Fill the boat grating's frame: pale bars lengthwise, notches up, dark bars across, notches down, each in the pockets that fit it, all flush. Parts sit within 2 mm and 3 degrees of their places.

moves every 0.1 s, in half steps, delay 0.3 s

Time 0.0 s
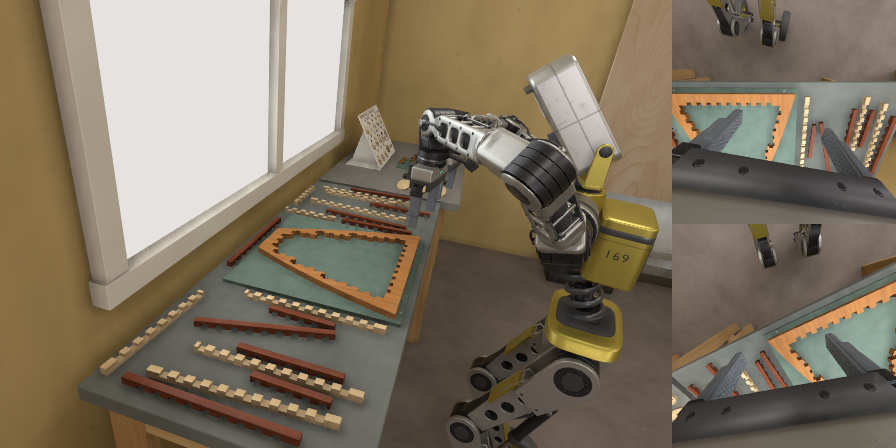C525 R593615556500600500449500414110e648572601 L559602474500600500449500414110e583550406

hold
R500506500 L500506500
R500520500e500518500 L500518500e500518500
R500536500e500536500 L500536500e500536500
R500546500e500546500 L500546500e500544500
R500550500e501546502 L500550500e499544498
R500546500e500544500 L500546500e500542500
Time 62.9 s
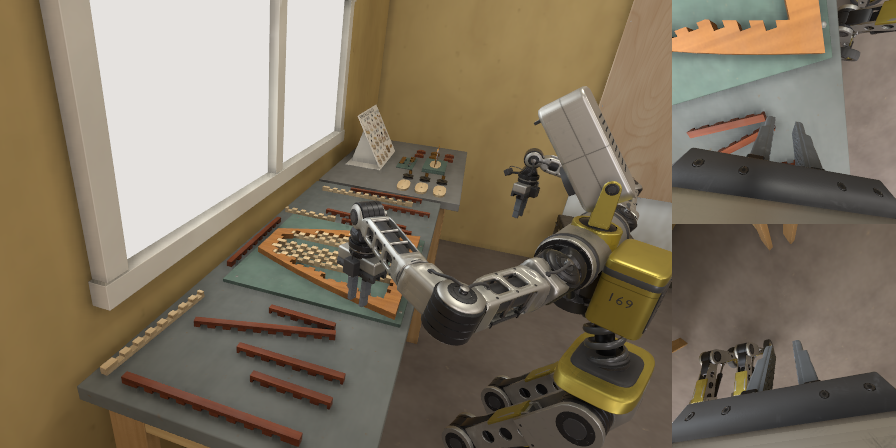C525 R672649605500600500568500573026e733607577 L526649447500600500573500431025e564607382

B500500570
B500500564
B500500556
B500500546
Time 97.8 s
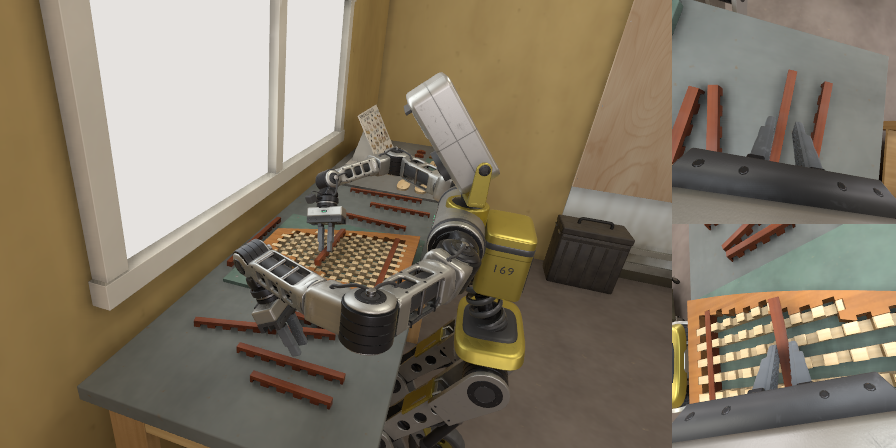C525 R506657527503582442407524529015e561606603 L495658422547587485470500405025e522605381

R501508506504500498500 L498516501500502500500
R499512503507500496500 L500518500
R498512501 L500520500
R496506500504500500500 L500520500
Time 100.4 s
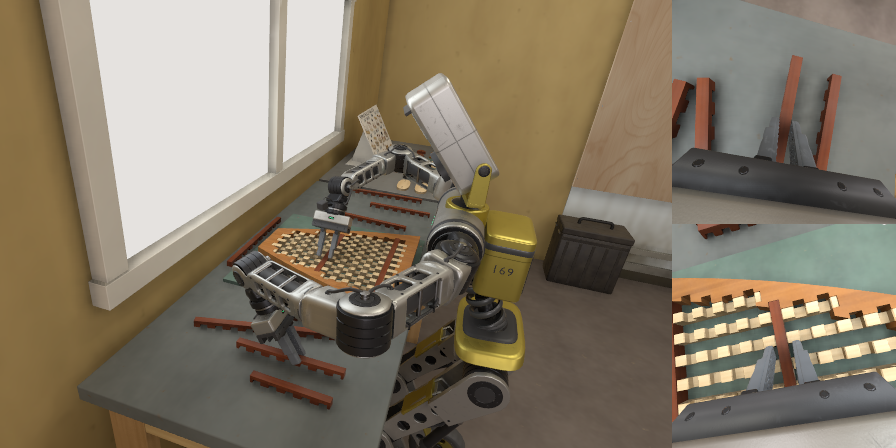C525 R506661528484586452405500531025e564604605 L495664422548586485470500405015e521608381

R529498568500536500500 L501486602496466500500
R529500568500536500500 L501496606495464498500
R529500568502536499500e578504522 L501500606495462498500e459484553
R529500568502536499500e579508519 L501500606497462499500
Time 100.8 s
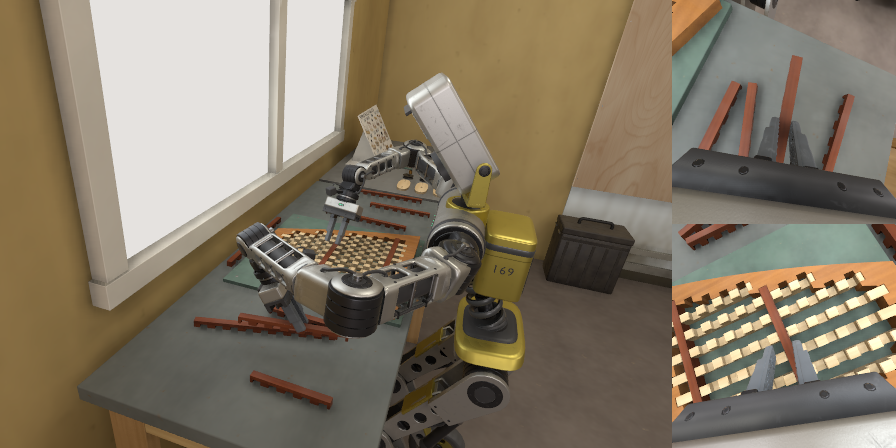C525 R511656541474586457415500552025e577601611 L496654438550586490487496401015e516603387

R531500567499534498500e575512512 L501500606497464499500
R532500569499534498500 L501500606496464497500
R530500570500536500500 L498500606496464497500
R529502568502536499500 L498502606496464497500
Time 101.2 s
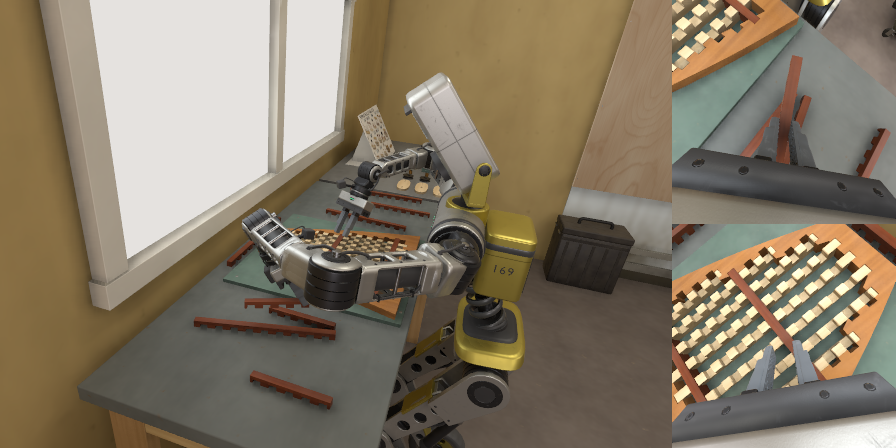C525 R518655556463587466432500573025e594602616 L496654461552586501514492401015e508600398

R529500568502536499500 L498502606496464497500
R529500568500536500500 L498500604496462497500e482490563
R530500570500536500500 L498500604496462497500
R530500570502536499500 L496500605496464497500
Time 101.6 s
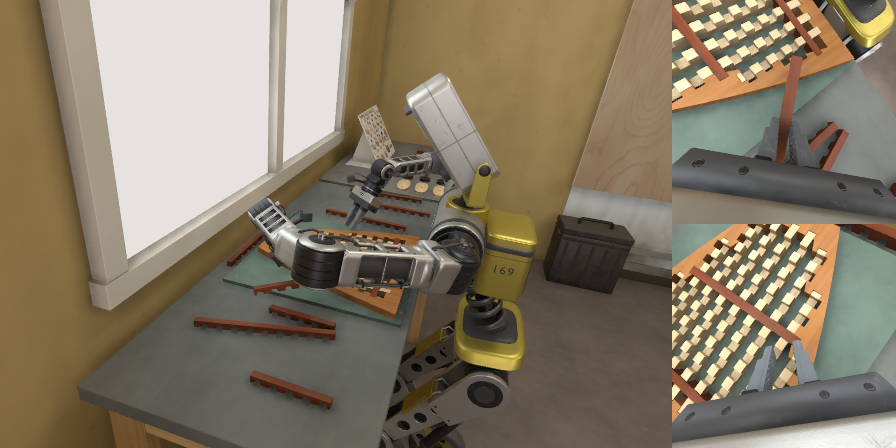C525 R525656571456587477454500589025e611607617 L497654484552584511540488409015e501599412

R529500568502536499500 L496500605498464496500
R529502568500536500500 L496500605498464496500
R529502568500536500500 L496500605498464496500
R530500570500536500500 L493500604498462496500
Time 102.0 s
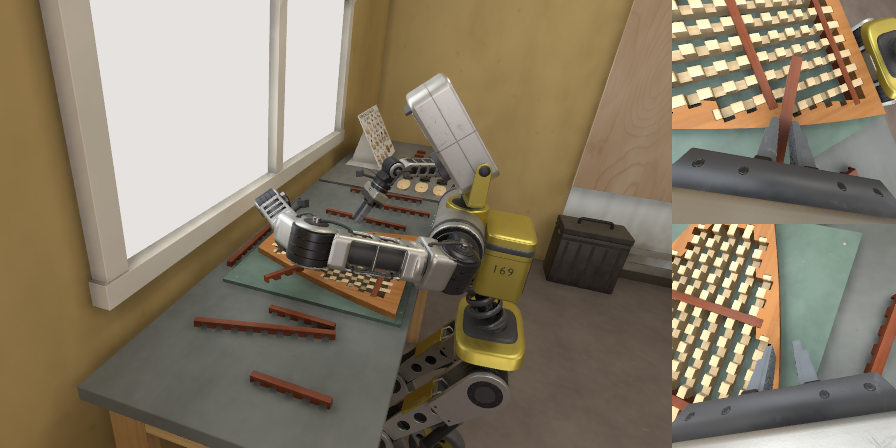C525 R532655586451587490480500598025e625612615 L497654507550584522562483424015e497598426

R530502570500536500500e536520482 L492502602498462496500e504496572
R529504568500536500500e530522483 L494502601498464496500
R527504565502534499500 L494504597501466497500
R526506557502530499500 L495510585501470497500
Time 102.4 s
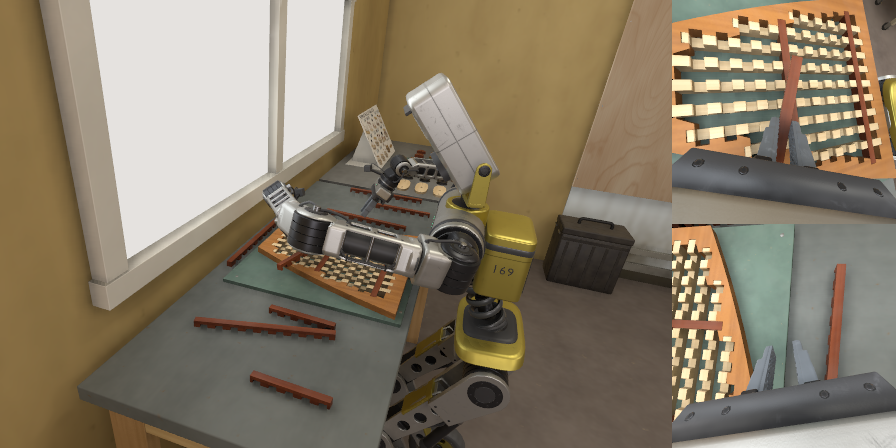C525 R538656601450587503507500600025e636616611 L496654529545583534580479444015e497599442

R519510544500524500500 L493516563501476497500
R513512531500516500500 L495522540499484498500
R508510516500508500500 L496520520500492500500
R504506507
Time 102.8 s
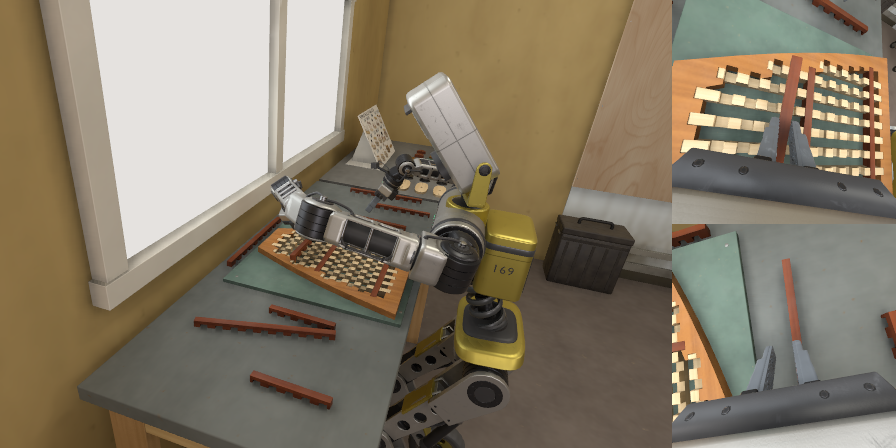C525 R544657614452587515531500595025e641619607 L496655549539582543590476464015e499600457

R501502502
hold
hold
hold
